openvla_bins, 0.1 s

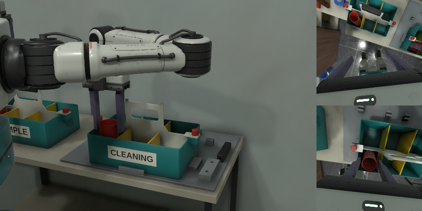R -145 60 1103, 2 94 33, 93 11 -36, 66. L -486 -126 1069, 2 94 33, 100 -4 6, 128. Base. Camera 1376, -2 -94 -33

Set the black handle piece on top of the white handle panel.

128 126 127 128 128 128 132 128 128 128 128 128 128 255 128 128 128
